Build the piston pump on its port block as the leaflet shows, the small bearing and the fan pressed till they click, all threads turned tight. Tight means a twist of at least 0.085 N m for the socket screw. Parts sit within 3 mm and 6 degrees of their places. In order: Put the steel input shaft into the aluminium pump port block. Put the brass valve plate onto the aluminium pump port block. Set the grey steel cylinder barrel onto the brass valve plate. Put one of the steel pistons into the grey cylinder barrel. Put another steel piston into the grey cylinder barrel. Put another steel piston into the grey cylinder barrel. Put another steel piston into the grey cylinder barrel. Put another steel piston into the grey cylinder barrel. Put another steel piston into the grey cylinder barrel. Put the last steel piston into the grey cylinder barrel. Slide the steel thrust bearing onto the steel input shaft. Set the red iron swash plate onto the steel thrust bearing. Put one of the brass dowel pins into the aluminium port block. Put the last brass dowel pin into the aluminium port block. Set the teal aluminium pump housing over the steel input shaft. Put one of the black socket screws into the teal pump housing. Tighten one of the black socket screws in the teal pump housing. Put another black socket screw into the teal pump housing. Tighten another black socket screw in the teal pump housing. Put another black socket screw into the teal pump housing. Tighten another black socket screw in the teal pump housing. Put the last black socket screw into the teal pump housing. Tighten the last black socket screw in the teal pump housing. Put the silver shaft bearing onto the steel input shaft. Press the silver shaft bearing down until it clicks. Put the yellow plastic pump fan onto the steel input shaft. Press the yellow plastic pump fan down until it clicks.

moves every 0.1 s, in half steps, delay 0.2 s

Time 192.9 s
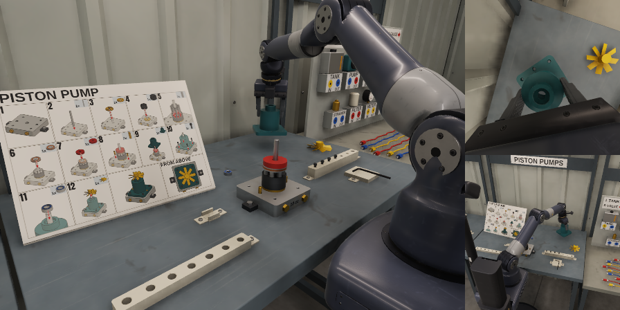C520 R531558513506597523596501473072e555480421

R492458384496530500500
R491458382496530500500
R492460384498530501500
R492460384498530501500
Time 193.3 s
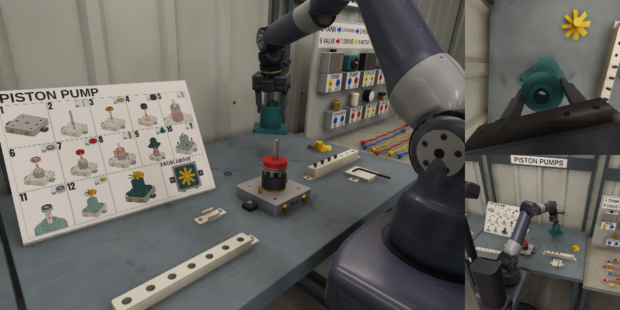C520 R529551491510597520589500455072e555466408

R493460385497530499500
R491460386499528498500
R490458385500530500500
R492458384500530500500
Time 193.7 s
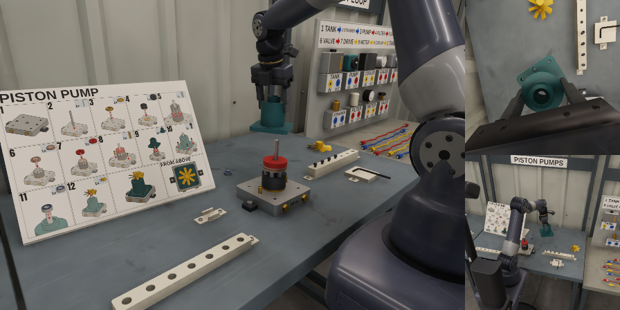C520 R527543466514598516577500436072e557453391

R493460385499530498500
R491460386499530498500
R490460389499528498500
R492462393501526497500
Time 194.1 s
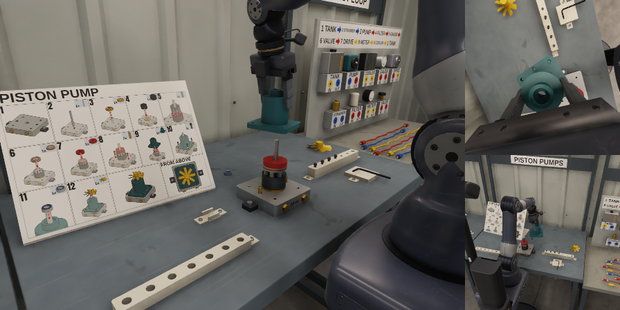C520 R525535441519597513560499420072e562446373

R493472410501524497500
R493484428500520500500
R496508455500512500500
R497524477
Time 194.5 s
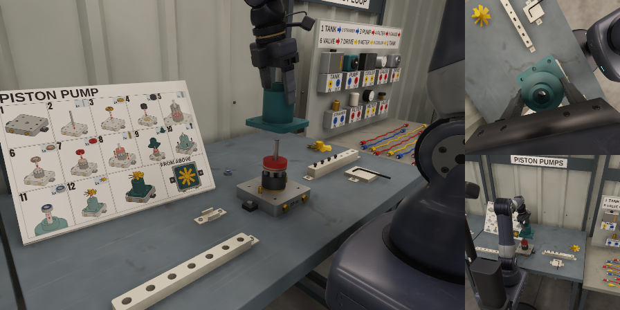C520 R523529419523597510544499410072e569442361

R498518492499502498500
hold
hold
hold
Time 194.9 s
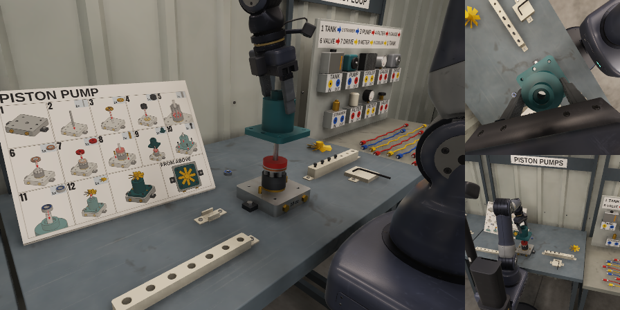C520 R522533415524597509540499409072e569442359

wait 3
R503498501
hold
hold
R501496502
hold
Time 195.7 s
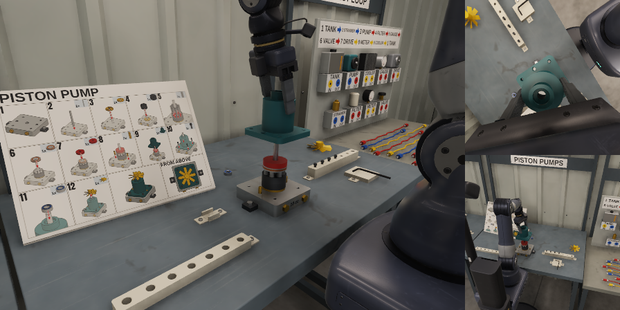C520 R522533415524597509540499409072e569442360

R502498499
R502506499
R502518499
R500532500
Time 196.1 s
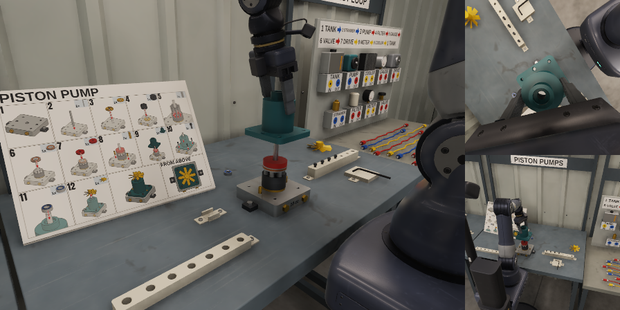C520 R522533415524597509540499409072e569442360

R500538500
R502540499
R502540499
R502530499
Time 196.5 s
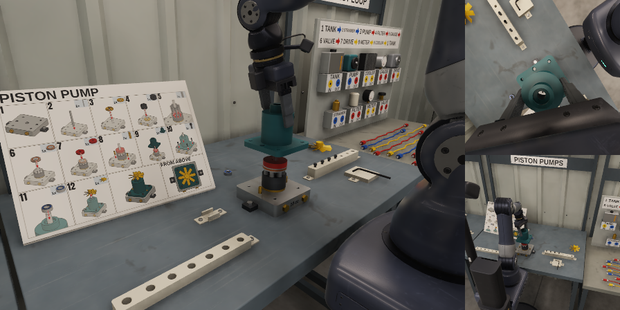C520 R522541415524597509540499409072e566443362

R502520499
R502514499
R500512500
R500506500
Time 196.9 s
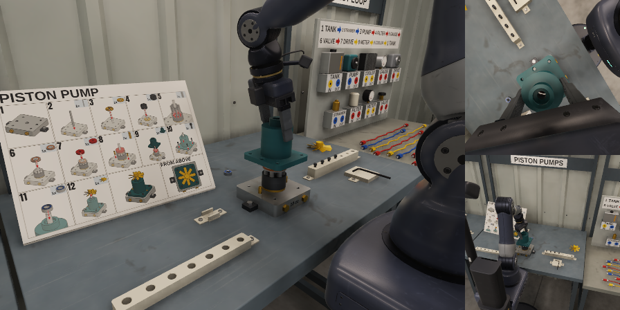C520 R523549415524597509540499409072e563444364

hold
hold
R502514499
R503532501
R503540501
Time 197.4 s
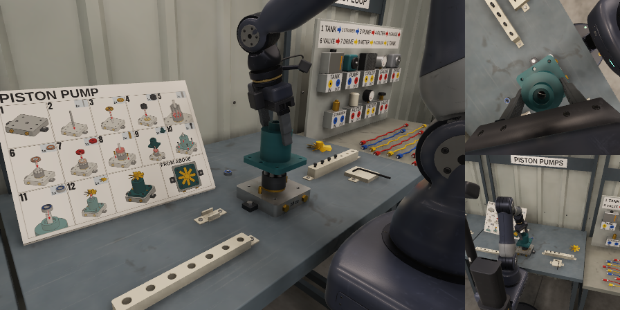C520 R522550415524597509540499409072e562444365

R502538499
R502534499
R502524499
R500518500
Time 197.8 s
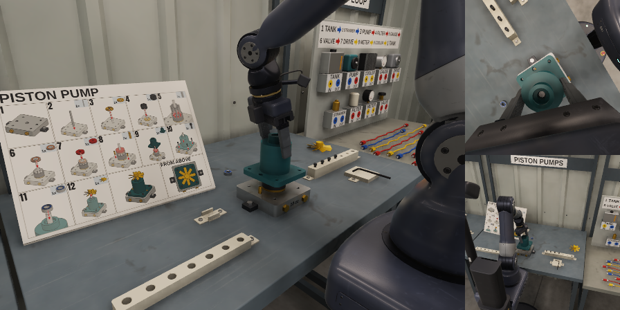C520 R523559415524597509540499408072e558446369

R500516500
R502514499
R502512499
R502506499
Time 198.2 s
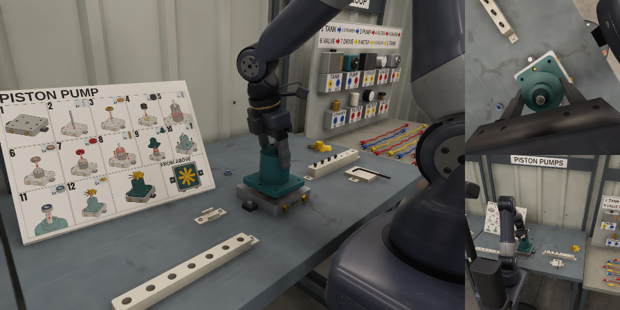C520 R522565415524597509540499408072e554447372

hold
hold
R502502499500500500516
hold
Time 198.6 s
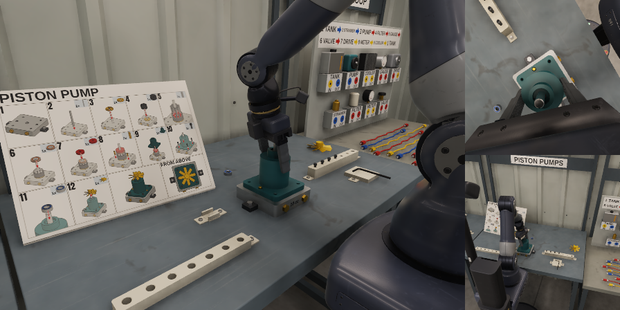C520 R523566415524597510540499408072e554448372

hold
hold
R503488501
R503466501
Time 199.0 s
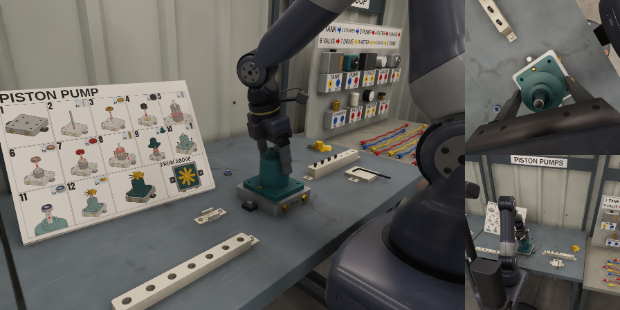C520 R523567415524597510540499408088e553448372

R502448499
R502442499
R500440500
R501440502
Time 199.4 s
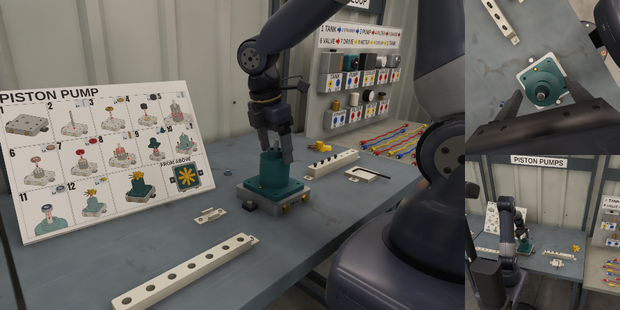C520 R523559415524597510540499408088e557446369

R511448508496494502460
R523462520493480504460
R536482533490466503460
R549506545487454504460
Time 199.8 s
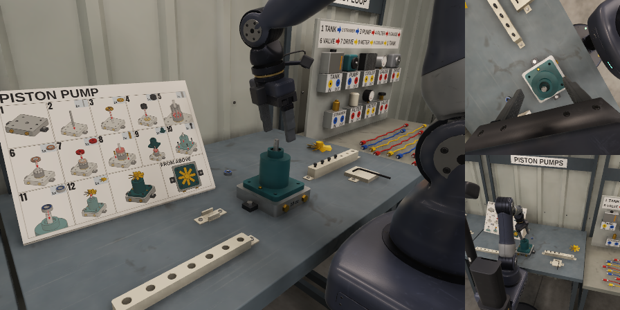C520 R524547416522597509544498410078e564444364

R559524556486444507460
R569532564485434510465
R573534567485428510500
R574534568487426511500
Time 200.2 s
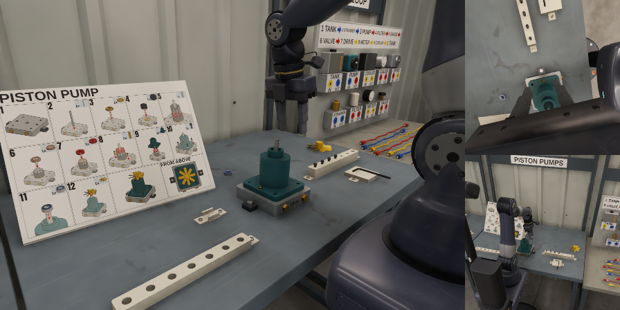C520 R535549427514599505574493433042e568443366

R570532566490428512500
R565532559492436511500
R549540545495452509500
R529556528498468505500
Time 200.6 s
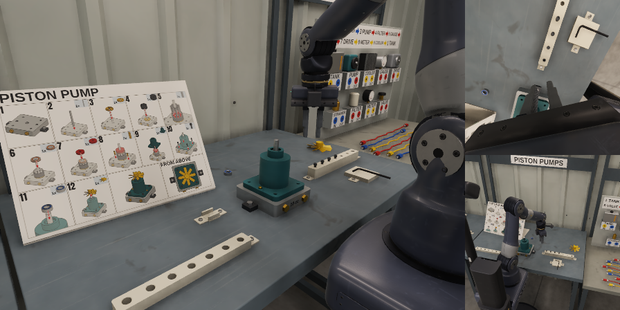C520 R551557441503600500598497480020e570445376

R513564513501484502500
R504564504500494500500
R502554499
R501542497
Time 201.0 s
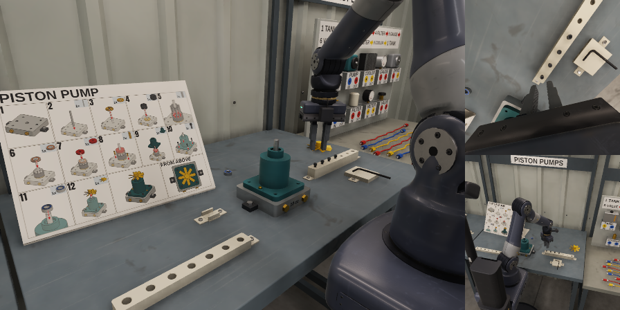C520 R556569447499600499600501501020e571449387

R501532497
R500528500
R500520500
hold
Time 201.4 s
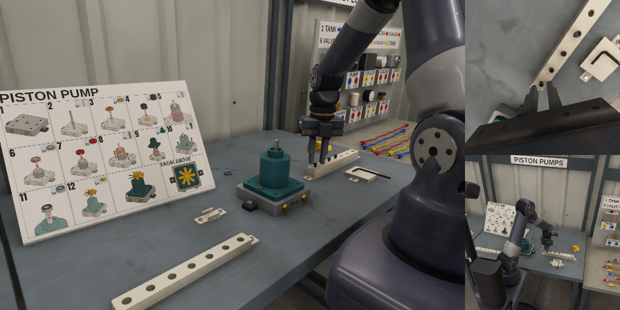C520 R556578446500600499600500501020e569453394

R501500497500500500480
hold
hold
hold
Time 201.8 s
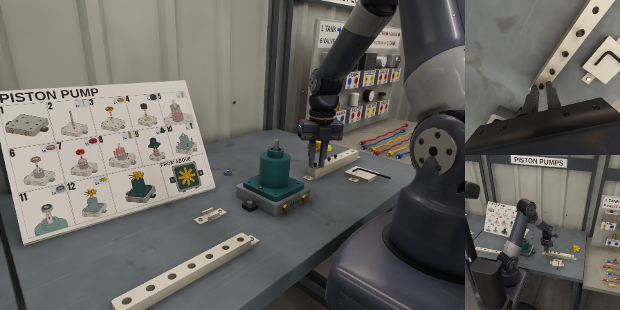C520 R556580446500600499600500501010e569454396

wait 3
R500500500
hold
hold
R502476499
R502452499
R498438496
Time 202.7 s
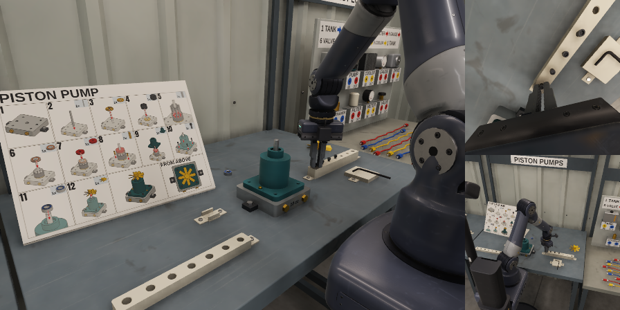C520 R556580446500600498600500501008e569454396

R493438490500496500500
R479438470500488500500
R464440449500480500500
R449444427500472500500
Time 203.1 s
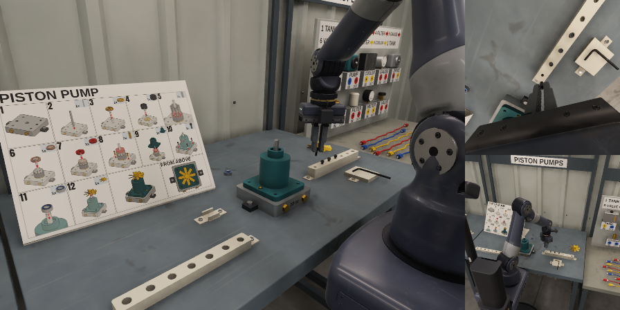C520 R555567445500600499600500503008e570450388

R441450416498468501500
R435460409498466501500
R433468406498464501500
R430478403498462501500
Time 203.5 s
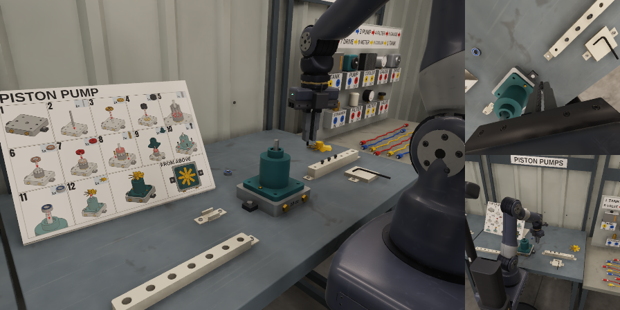C520 R543555429500600499597500525008e571444371

R432488407498462501500
R441496416498466501500
R449506429499472503500
R465532451499482503500
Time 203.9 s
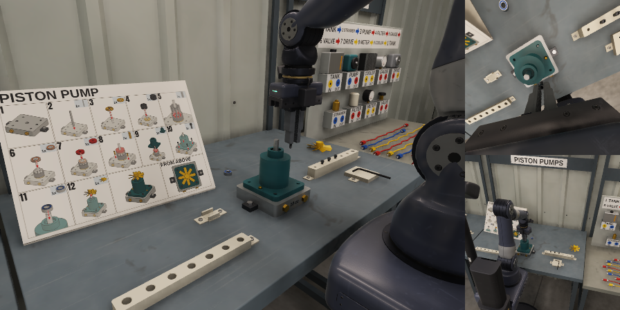C520 R528550408501600499586500551008e573442358

R479554470498490501500
R489566487
R496566497500498500500
R500560500
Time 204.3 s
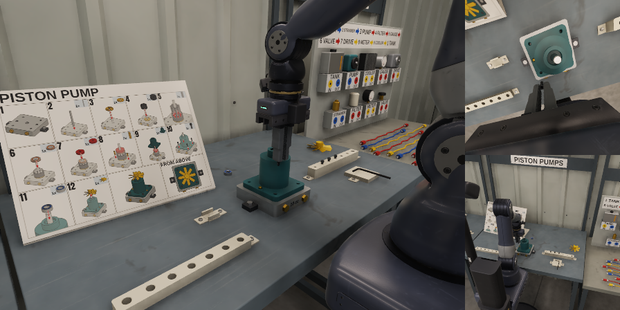C520 R522558399500600499579500561008e571442358

R503546501
R503524501
hold
R502500499
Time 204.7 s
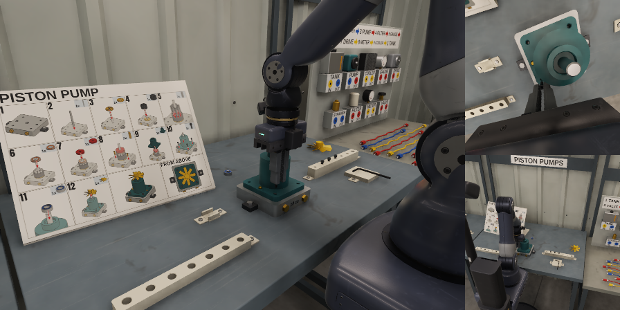C520 R521570399501600499579500561008e561444366

hold
hold
R500510500
R500520500
R500522500
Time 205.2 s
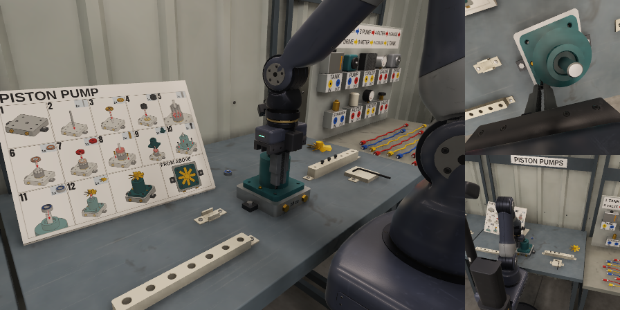C520 R522571399500600499579500561008e561444366

R502518499
R503510501
hold
hold
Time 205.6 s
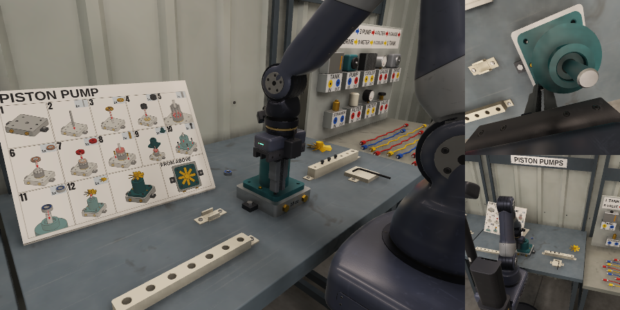C520 R521575399501600499579500561008e558446369

R500498500
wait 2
R502506499
R502514499
hold
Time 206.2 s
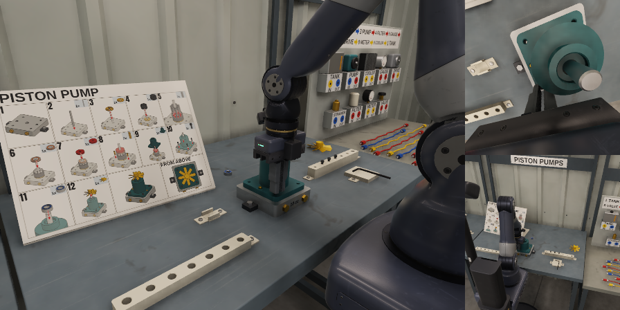C520 R521575399500600499579500561008e558446369

hold
R501502502
hold
R500502500500524500500
R498502501500564500500
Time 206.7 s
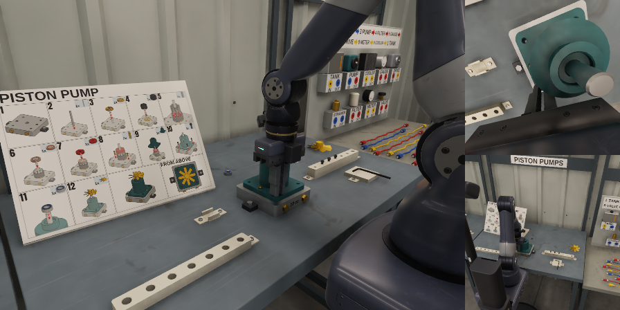C520 R521577398501600499579500561008e556446370

R498502501500592500500
R496502502500604500500
R496502502500604500500
R497502504500604500500
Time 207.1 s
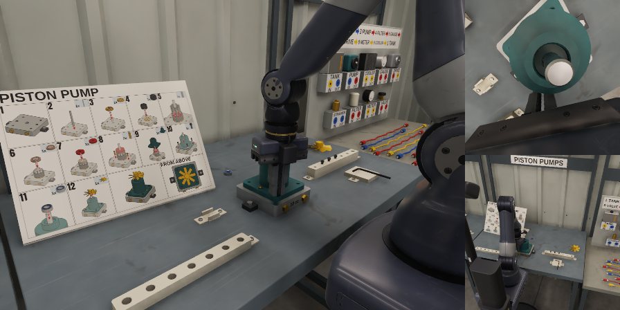C520 R521577398500600499597500525008e556446370

R497502504500604500500
R500502504500604500500
R502502504500558500510
R503502501500476500505
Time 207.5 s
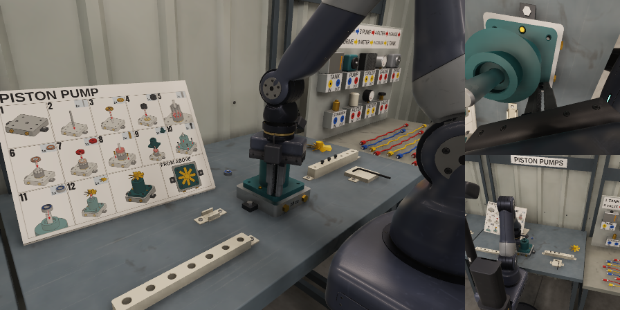C520 R520577398500600499586499449008e556447370

R504500500500418500500
R505498497500398500500
R506500499500396500500
R506500499501398502500
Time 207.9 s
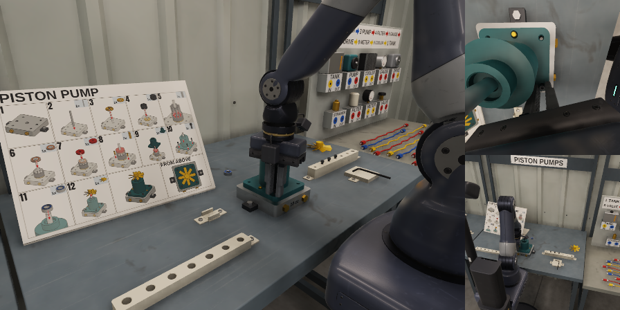C520 R520577399500600499588499453013e555447370

R504500500501398502500
R505498502500396500500
R503498501500444500487
R500500500500528500500
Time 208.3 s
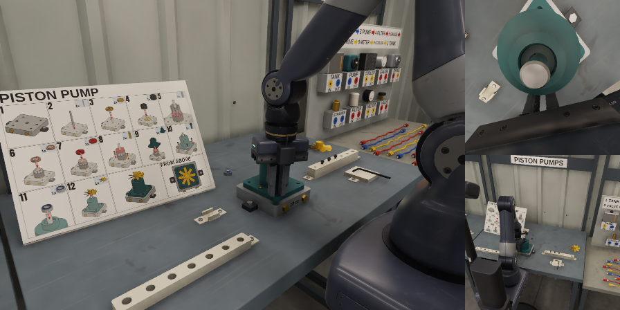C520 R521577398500600499596500529013e556447370

R499500498500584500500
R497500499500600500500
R498500501500602500500
R498500501500604500500
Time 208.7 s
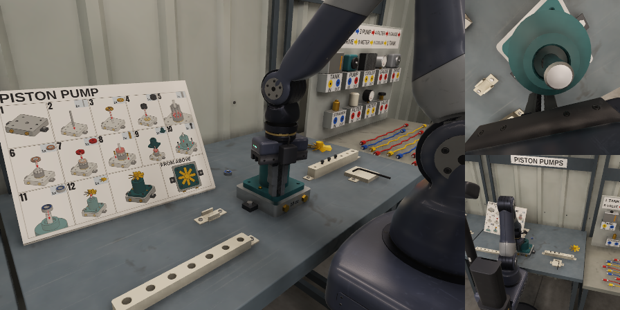C520 R521577398500600499599500515009e556447370

R498500501500604500500
R499500503500602500500
R501500502500556500510
R503500501500476500505
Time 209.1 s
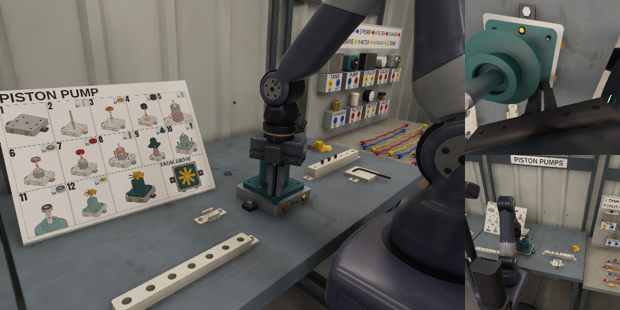C520 R520577399500600499586500449009e556447370

R504500498500416500500
R505498497500398500500
R506498499500396500500
R504500500500398500500
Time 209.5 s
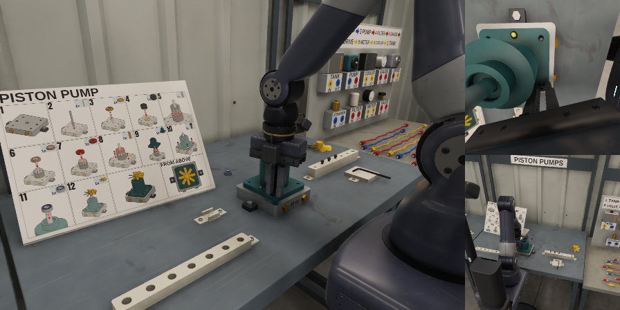C520 R520577399500600499593500463014e556447370

R504500500500396500500
R505500502500398500500
R504498503500444500486
R500498500500526500500
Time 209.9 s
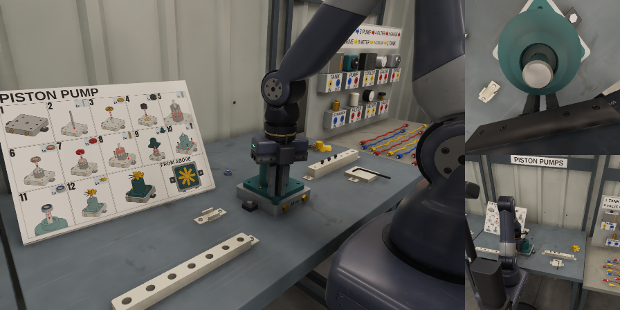C520 R521577398500600499595500530014e556447370

R497500499500584500500
R497500499500602500500
R498500501500604500500
R498500501500602500500
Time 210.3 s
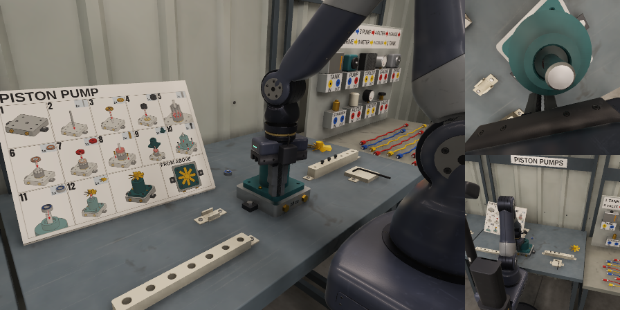C520 R521577398500600499599500515008e556447370

R498500501500604500500
R499500503500604500500
R501498502500556500510
R503498501500472500505
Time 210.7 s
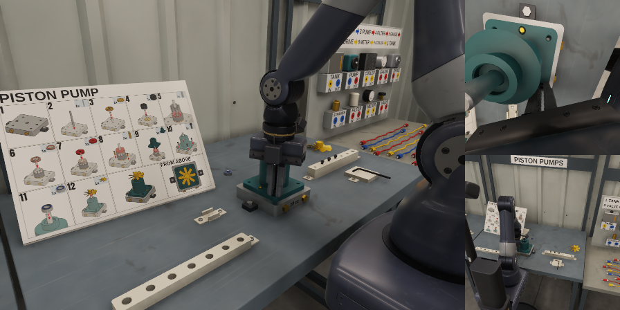C520 R520577399500600499586500449008e555447370

R504500498500416500500
R505500497500400500500
R506500499500398500500
R504498500501396502500
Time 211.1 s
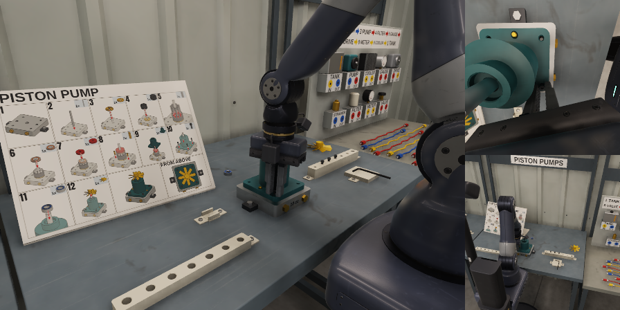C520 R520577399500600499589499454013e555447370

R504500500501398502500
R505500502500396500500
R503500501500444500487
R500498500500526500500
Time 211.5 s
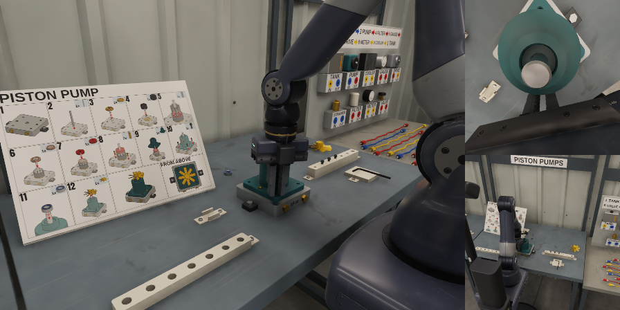C520 R521577398500600499596501529013e556447370

R499498498500582500500
R497498499500600500500
R498498501500604500500
R498498501500604500500
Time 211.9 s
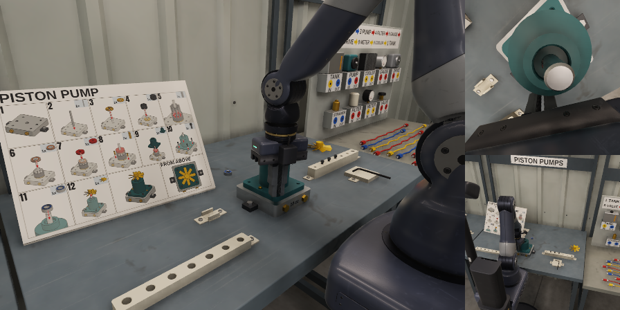C520 R521577398500600499597500524008e556447370

R498498501500602500500
R499498503500604500500
R501498502500558500510
R502498499500472500505
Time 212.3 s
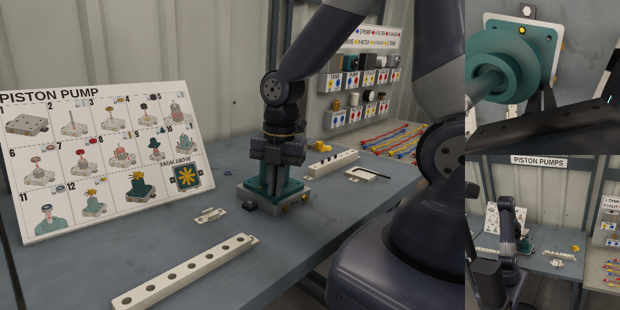C520 R520577399500600499581500441008e555447370

R504498498500416500500
R505498497500400500500
R506500499500398500500
R506500499500396500500
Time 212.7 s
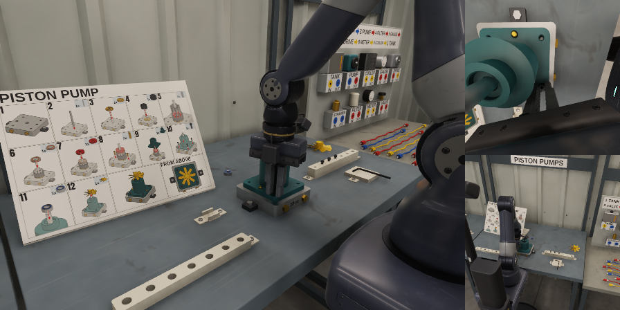C520 R520577399500600499589500454013e556447370

R505500502500396500500
R505498502500398500500
R503500501500444500487
R500500500500526500500
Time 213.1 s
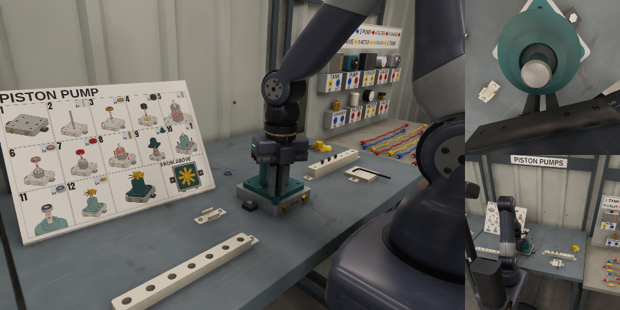C520 R521577399500600499592500538013e556447370

R497500499500584500500
R497498499500600500500
R498498501500602500500
R498498501500604500500
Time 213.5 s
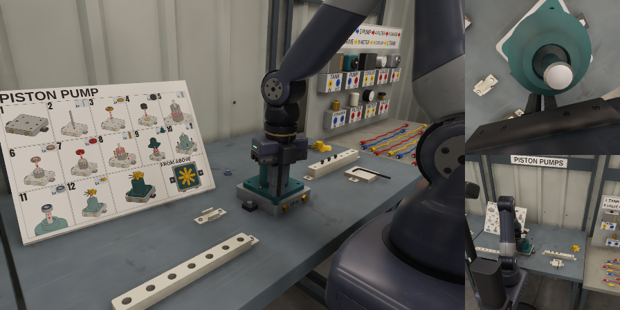C520 R521577398500600499597500524009e556447370

R499498503500604500500
R499498503500602500500
R499498503500580500500
R501496502500538500500
